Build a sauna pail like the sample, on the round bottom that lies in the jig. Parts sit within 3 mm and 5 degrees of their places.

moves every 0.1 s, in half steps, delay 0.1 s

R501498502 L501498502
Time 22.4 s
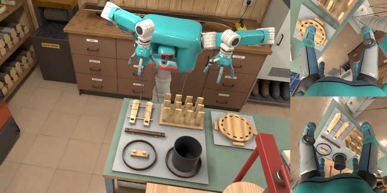C543 R508681498500600500597500475126t500427623i572500623m500572623r428500623e463637555 L610691502500600501403500526126t500573623i573500623m500427623r427500623e672651537

Li502500499r498500499
Li508500496r492500496
Li514500492r486500492
Li519500488r481500488
Li514500491r486500491
Li510500493r490500493
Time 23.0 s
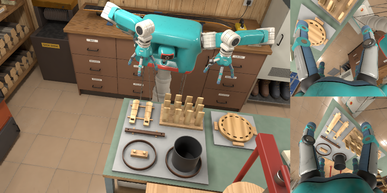C543 R508681498501600500597500475126t500427623i572500623m500572623r428500623e463637555 L610691502500600501403500526126t500573623i589500614m500427623r411500614e672651537

Li505500496r495500496
Li503500497r497500497
Lt500499500m500501500
R488498507500492500500 L501486502t500491500i501500499m500509500
R470502511500482500500 L501470502t500488500m500512500
R443506519500460500500 L491482499502480499500t500489500m500511500
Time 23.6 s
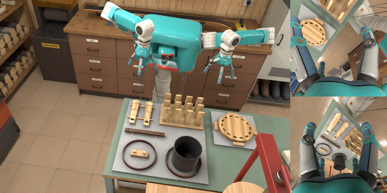C543 R507681498500600500597500477126t500427623i572500623m500572623r428500623e462637555 L610690502500600501403500526126t500570624i596500608m500430624r404500608e672651537

R421510528500436500500 L476514492506450500500t500492500m500511500
R411510532500422500500 L469540486511426500500t500494500m500511500
R414510528500416500500 L469552486511414502500t500495500m500511500
R423510527500414500500 L472554489510408505500t500495500m500511500e490504485
R427508528501412502500 L475552490511406507500t500494500m500511500e495504491
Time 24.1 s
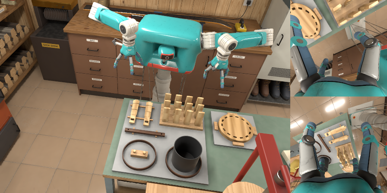C543 R487684505501600500594499535126t500427623i572500623m500572623r428500623e443641562 L604696499498600507403500476093t500555624i596500608m500449624r404500608e668651532

R429506527501412502500 L475550490509406507500t500492500m500511500e497508493
R433508526502412499500 L475552490508406510500t500492500m500512500e502512495
R435508525502412499500 L474556488506410511500t500492500m500512500e505512496
R435508525500412500500 L472560489504414511500t500493500m500513500e502512495
R434508523500412500500 L478554493503436507500t500489499m500513499
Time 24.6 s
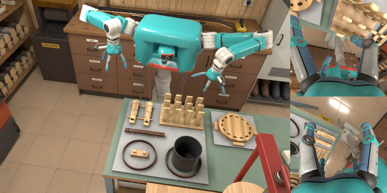C543 R467687511501600501537499593126t500427623i572500623m500572623r428500623e428648570 L597711496483598508456500410066t500544624i596500608m500465624r404500608e667653530

R434508523500412500500 L489542498501466504500t500488499m500508499
R432508524501412502500 L496526500499486503500t500487500m500506500
R431508526500412500500 Lt500488500m500504500
R427508528500412500500 L501498502500498500500t500494500m500501500
R423508529500412500500e473514547 Lt500493497i498500502m500514495r501500501
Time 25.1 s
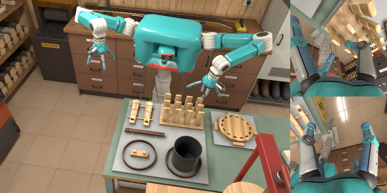C543 R449690517500600500457500590126t500427623i572500623m500572623r428500623e418655580 L593721495478597503487500401035t500527623i596500608m500478623r404500608e667655529

R417510529500414500500 L500498500t500496500i500500501m500502500r500500501
R413510531500418500500 Lt500493498i499500501m500509496
R421510528501432502500 Lt500486494i496500504m500518490r504500503
R438506523501452502500 Lt500499500i500500499m500501500r501500500
R464502514502474499500 Lt500505503i503500497m500490505r499500499
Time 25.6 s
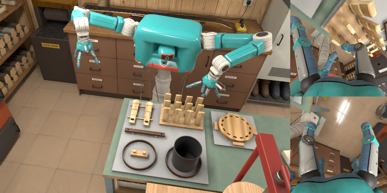C543 R426693525500600500407500536126t500427623i572500623m500572623r428500623e411659593 L593721495478597503488500401012t500515620i594500611m500490618r405500609e667655529

hold
R499498503 Li502500498
Lm500496501
hold
hold
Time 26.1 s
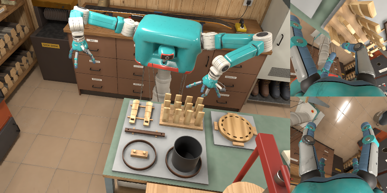C543 R422694526500600500403500525126t500427623i572500623m500572623r428500623e410660595 L593721495478597503488500401026t500520623i596500608m500480623r404500608e667655529

L501496502
R503496501 L501494504
R503494501
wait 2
L501500502
L501512504500502500500
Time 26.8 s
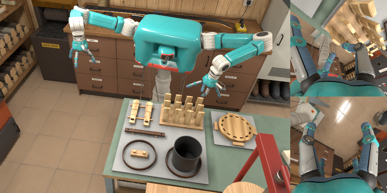C543 R422694526500600500403500525126t500427623i572500623m500572623r428500623e410660595 L593721495478597503488500401027t500520623i596500608m500480623r404500608e667655529

L500528506
L500536506
L500536506500502500500t500497500m500504500
L500528506t500494498i500500501m500510496r501500501
L501522504t500497500m500503500r500500501
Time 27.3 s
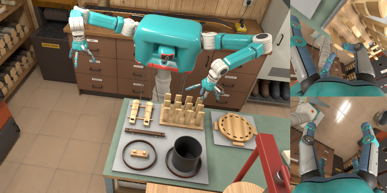C543 R422694526500600500403500525126t500427623i572500623m500572623r428500623e410660595 L593728496478597503486500401026t500519623i596500608m500480623r404500608e667658528

L501510502t500496500m500504500
L501502502t500497501
Lt500496501m500504501
Lt500496500m500504500r499500499
Lt500492496i499500501m500512494r499500499
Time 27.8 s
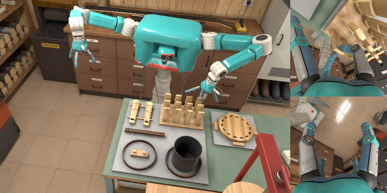C543 R422694526500600500403500525126t500427623i572500623m500572623r428500623e410660595 L593732496478597503486500401013t500513623i596500609m500487623r405500610e667659527

Lt500484490i496500503m500523485r502500502
Li495500504r505500504
L500494500t500483489i495500504m500524483r506500505
L500484500t500476482i495500504m500533472r506500504
L501470502i495500504m500534471r505500503
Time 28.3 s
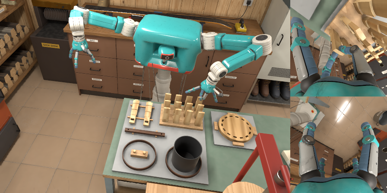C543 R422694526500600500403500525126t500427623i572500623m500572623r428500623e410660595 L593731496478597503486500401006t500510622i591500612m500490622r410500614e667659527

L501450502t500476481i494500504m500534470r504500503
L501432502i494500504r506500503e502476516
L501406502500498500500e502468521
L502384499500488500500t500476482i495500503r503500502
L518386485500458500500r505500502
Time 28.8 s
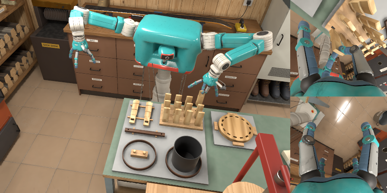C543 R422694526500600500403500525126t500427623i572500623m500572623r428500623e410660595 L593716496478597503486500401005t500509622i584500618m500491622r419500619e668654531

L535404468500426500500
R501498502 L548440452501408502500i498500501r503500501
L555476443500402500500r502500501
L556500440500402500500e505496509
L554510441500402500500e499496503
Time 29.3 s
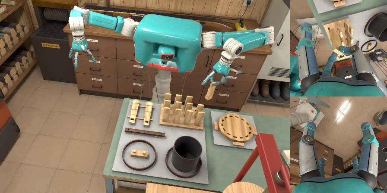C543 R422694526500600500403500525126t500427623i572500623m500572623r428500623e410660595 L603696486481597488551500414005t500509622i580500620m500491622r423500621e671650536

L553514443500402500500i498500501e494498496
L554516441500402500500e489498487
L558522437500402500500
L558536437500406500500
L547564450500426500500
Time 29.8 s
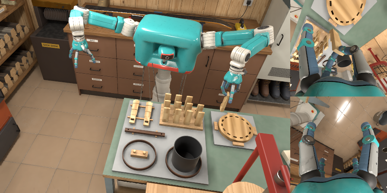C543 R422694526500600500403500525126t500427623i572500623m500572623r428500623e410660595 L619701468498598478599500489005t500509622i578500621m500491622r424500622e669649534

L533586464500448500500
L517576483498474501500
L505552496497492499500
L501524504
L500506504
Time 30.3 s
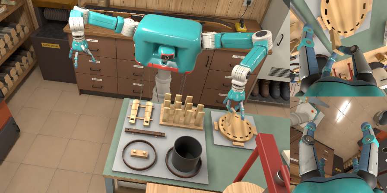C543 R422694526500600500403500525126t500427623i572500623m500572623r428500623e410660595 L627719460507597479595500531005t500509622i578500621m500491622r424500622e666654528

hold
L501498502
hold
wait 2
L500502500501500502500
L500506500
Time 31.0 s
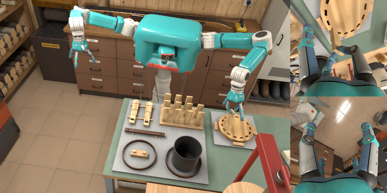C543 R422694526500600500403500525126t500427623i572500623m500572623r428500623e410660595 L626721460507597479595500530005t500509622i578500621m500491622r424500622e666654528

L500508500
L501508502499500503500
L501508502e500500500
L503508501e497498499
L500508500
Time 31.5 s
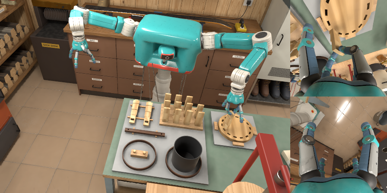C543 R422694526500600500403500525126t500427623i572500623m500572623r428500623e410660595 L627724460505598478595501530005t500509622i578500621m500491622r424500622e666655528

L500508500
L501508502
L501508502
L501508502
L501508502
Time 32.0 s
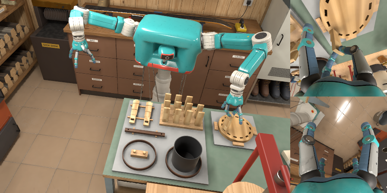C543 R422694526500600500403500525126t500427623i572500623m500572623r428500623e410660595 L627727459505598478595501530005t500509622i578500621m500491622r424500622e666656527

L501510502
L501510502
L501508502
L500508500
L498506501
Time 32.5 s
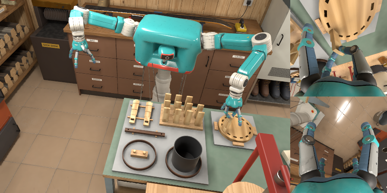C543 R422694526500600500403500525126t500427623i572500623m500572623r428500623e410660595 L627730459505597478595501530005t500509622i578500621m500491622r424500622e666657527

hold
hold
L500498500
hold
hold
hold
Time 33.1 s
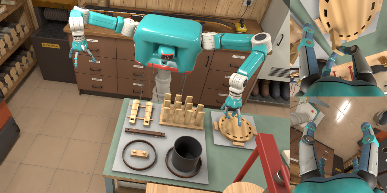C543 R422694526500600500403500525126t500427623i572500623m500572623r428500623e410660595 L626730459505597478595501530005t500509622i578500621m500491622r424500622e666657526

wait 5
Lt500484489m500525482
Lt500496498m500507497
Lt500501500m500499500
Lt500502500m500498500
Lm500498500
Lt500501499
hold
hold
L501492502t500505501i503500498m500494500r496500498
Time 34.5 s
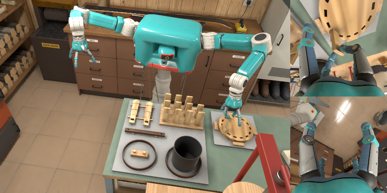C543 R422694526500600500403500525126t500427623i572500623m500572623r428500623e410660595 L626730459505598478595501530011t500512621i578500621m500488623r424500622e666657526

L501478502t500507501i510500494m500493500r489500494
L498466505501514502500t500506501i514500491r488500493
L490466512504548500500m500496501r489500493
L482474515506580500500i509500493r490500493
L477484517508596499500i506500495r492500494
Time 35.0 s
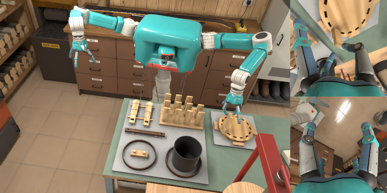C543 R422694526500600500403500525126t500427623i572500623m500572623r428500623e410660595 L625724461500598480600502507025t500519623i591500613m500481623r412500615e667656528

L474490516507598497500r494500495
L476490516507598495500
L476490516509600495500e486500486
L478492515506600493500e483500483
L478492515503600492500t500501501e483500483
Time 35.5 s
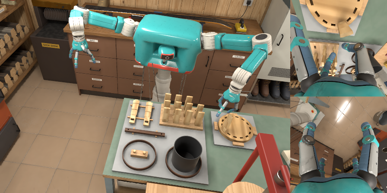C543 R422694526500600500403500525126t500427623i572500623m500572623r428500623e410660595 L618722465490599493565502424026t500519623i596500609m500480623r404500609e667657527

L478492515503598492500e480500482
L480492514501598491500
L480492514498600490500
L480492514498600490500
L480492514497598493500
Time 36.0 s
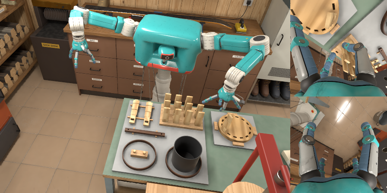C543 R422694526500600500403500525126t500427623i572500623m500572623r428500623e410660595 L612720469497600502478501403027t500521624i596500609m500480623r404500609e662658523

L482492513495598493500
L480492514493598494500e495496498
L480492514493598494500e498496501
L480492516492600497500e503498503
L482492515491600499500e509500507
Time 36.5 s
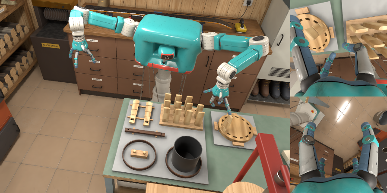C543 R422694526500600500403500526126t500427623i572500623m500572623r428500623e410660595 L607719472503600497409501460027t500521624i596500609m500480623r404500609e660658521

L482492513491598499500
L480492516491598499500
L480492516493598503500
L480490516493598505500
L480490516493598505500e512504508
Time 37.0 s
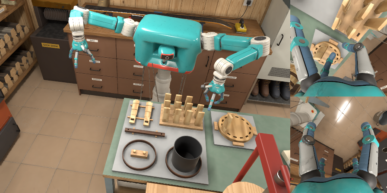C543 R422694526500600500403500525126t500427623i572500623m500572623r428500623e410660595 L601718476494599490413500550027t500521624i596500609m500480623r404500609e663659523

L478492515494598507500e508504505
L474496516497600508500e504510499
L475502518497598508500e500514494
L475518518498592507500e495518487
L476532516500578506500
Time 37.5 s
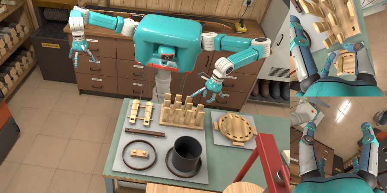C543 R422694526500600500403500525126t500427623i572500623m500572623r428500623e410660595 L594718480480598497487500599027t500521624i596500609m500480623r404500609e665661523

L486540509500544504500
L495538504
L501522502
L501504502
hold
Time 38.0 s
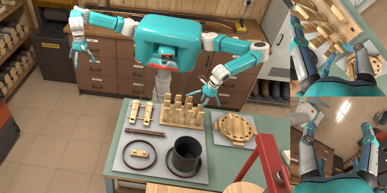C543 R422694526500600500403500525126t500427623i572500623m500572623r428500623e410660595 L591726482478597503514500599027t500521624i596500609m500480623r404500609e664666520

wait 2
L500510500
L500522496t500496500m500503500
L500526496t500493497i499500500m500508496r501500501
L500520500t500496500i501500499m500503500r499500500
L501510502t500495500i501500499m500504501
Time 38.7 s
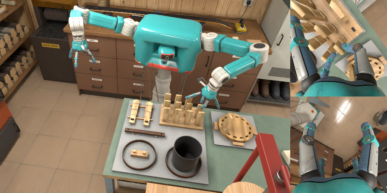C543 R422694526500600500403500525126t500427623i572500623m500572623r428500623e410660595 L591730481478597503514500599020t500517623i595500609m500483623r404500609e663668519

L501502502t500497501
Lt500495500m500504500
Lt500496498m500506497
Lt500487493i497500503m500519489r501500501
Lt500497499i500500501m500504498r499500499
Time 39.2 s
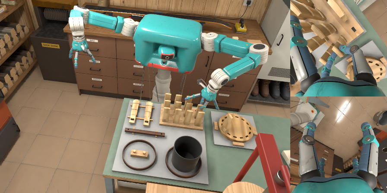C543 R422694526500600500403500526126t500427623i572500623m500572623r428500623e410660595 L591732481478597503514500599010t500511623i596500608m500488623r405500610e663668519

Lt500491495i497500503m500513493r501500500
Lt500483489i496500503m500524484r503500502
Lt500480486i494500505m500528479r505500504
L499494503t500478484i494500504m500530476r504500503
L501484502t500476482i495500504m500532472r503500502
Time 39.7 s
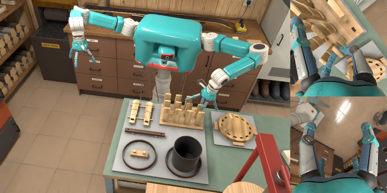C543 R422694526500600500403500525126t500427623i572500623m500572623r428500623e410660595 L591732481478597503514500599006t500509622i592500613m500490622r411500614e663668519

L501470502500498500500i494500504m500533471r502500501
L506454498500486500500i494500504
L515440490500470500500t500476482i496500502r499500499
L535434474500442500500i497500502e516470526
L554436462500418500500i497500502r497500498e518470530
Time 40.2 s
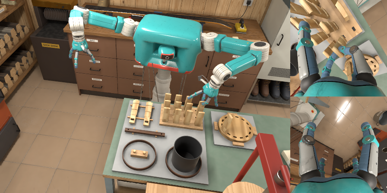C543 R422694526500600500403500525126t500427623i572500623m500572623r428500623e410660595 L593723480478597501503500600005t500508622i583500618m500490622r418500620e664665521

L559438458500406500500e517474528
L555444460500402500500e510478520
L550448462500402500500i500500499
L547450465500402500500
L547450465500402500500i499500500
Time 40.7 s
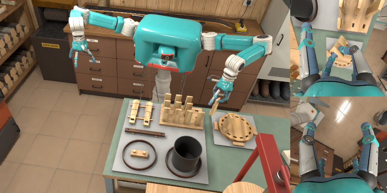C543 R422694526500600500403500525126t500427623i572500623m500572623r428500623e410660595 L607708468485598484426500568005t500508622i580500620m500490622r418500620e668658527

L547450465500402500500i496500502
L548450463500402500500e477478491
L551452459500402500500e472476487
L561458453500402500500e467482480
L566476449500406500500
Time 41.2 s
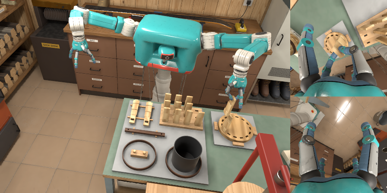C543 R422694526500600500403500525126t500427623i572500623m500572623r428500623e410660595 L621695457504598479402500481005t500508622i577500621m500490622r418500619e663653526

L555530460500428500500
L536584478499456498500
L516610496499478498500
L497608510
L490582512
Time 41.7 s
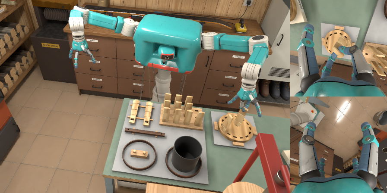C543 R422694526500600500403500526126t500427623i572500623m500572623r428500623e410660595 L633707449515598485427501431005t500508622i576500622m500490622r418500619e660657521

L489552511
L494524507
L500506504
hold
hold
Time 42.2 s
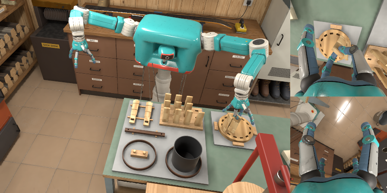C543 R422694526500600500403500526126t500427623i572500623m500572623r428500623e410660595 L631721451516598485428501431005t500508622i576500622m500490622r418500619e662662520

hold
L499500503
L499504503
L500506504
L500508506
L500508506
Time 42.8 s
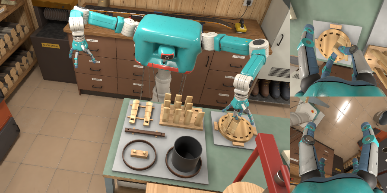C543 R422694526500600500403500525126t500427623i572500623m500572623r428500623e410660595 L631722451515598485428501431005t500508622i576500622m500490622r417500619e662662520

L500508504
L499506503
L500508504
L500508504e498496501
L501508504
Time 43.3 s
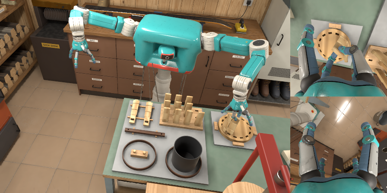C543 R422694526500600500403500525126t500427623i572500623m500572623r428500623e410660595 L631725452515598485427501431005t500508622i576500622m500490622r417500619e662663520

L499506503
L501508502
L501510502
L501508502
L501508502
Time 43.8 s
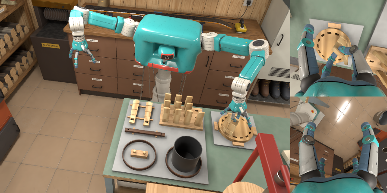C543 R422694526500600500403500525126t500427623i572500623m500572623r428500623e410660595 L631728452515598485428501431005t500508622i576500622m500490622r417500619e662663520

L501508502
L501508502
L500504500
L501502502
L501502502500500500500
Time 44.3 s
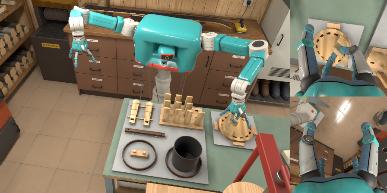C543 R422694526500600500403500525126t500427623i572500623m500572623r428500623e410660595 L631730452515598484428500431005t500508622i576500622m500490622r417500619e662664520

hold
L501498502
hold
hold
hold
L501498502
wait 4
Lt500487492m500519488r499500499
Lt500501500m500501500r499500500
Lt500501500m500499500
Lt500502500m500498500r499500499
Lm500498499
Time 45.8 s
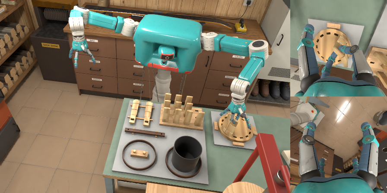C543 R422694526500600500403500525126t500427623i572500623m500572623r428500623e410660595 L630730452515598484428500431009t500511622i576500622m500488622r418500619e662664520

Lr501500501
Lr502500502
Lr501500501
L501488502t500507500i507500496m500495501r494500496
L501474502i512500493m500494501r493500495
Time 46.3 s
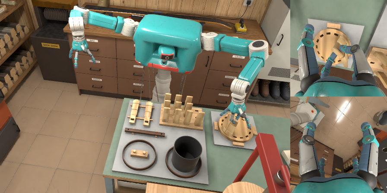C543 R422694526500600500403500525126t500427623i572500623m500572623r428500623e410660595 L631730452515598485428501431012t500512622i577500622m500486622r418500619e662664520

L497454503500512500500t500507501r490500492
L489434506500532500500i511500492m500497501
L473442513500558500500i509500493
L454472520500580500500i507500494r495500496
L444496521500594500500i504500497m500499500r496500497
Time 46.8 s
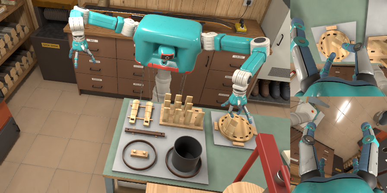C543 R422694526500600500403500525126t500427623i572500623m500572623r428500623e410660595 L626718454510598480409500458026t500520623i592500611m500481623r411500615e663661522

L446504521500598500500r496500497
L448504520500598500500i502500499e506502504
L450504521500598500500r497500497e500500500
L451504518500598500500r497500497
L453504518500598500500r497500497
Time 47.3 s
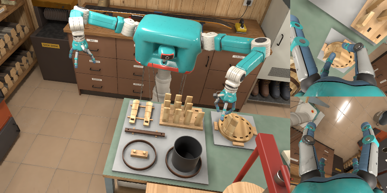C543 R422694526500600500403500525126t500427623i572500623m500572623r428500623e410660595 L611720459490598480411500546027t500520623i597500608m500480623r408500612e665661524

L451504517500598500500r496500496
L447506518500598500500
L441506520500598500500
L438506522500596500500
L446514521500576500500e466512472
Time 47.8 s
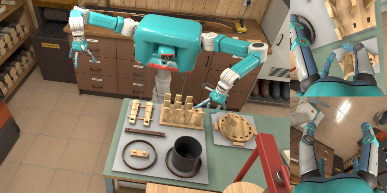C543 R422694526500600500403500525126t500427623i572500623m500572623r428500623e410660595 L596722464478598496483500599027t500520623i596500608m500480623r408500612e661666518

L466522513501544502500e478512483
L486522508500520500500e490510491
hold
L499500503
hold
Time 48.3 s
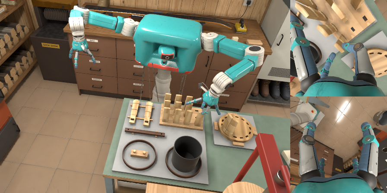C543 R422694526500600500403500525126t500427623i572500623m500572623r428500623e410660595 L589726467478598503514500599027t500520623i596500608m500480623r408500612e655668514

hold
hold
L500508500
L500520500500502500500t500497500m500503500
L500524500t500493497i499500501m500509496r497500497
L501520502t500497500i499500500m500503500r496500496
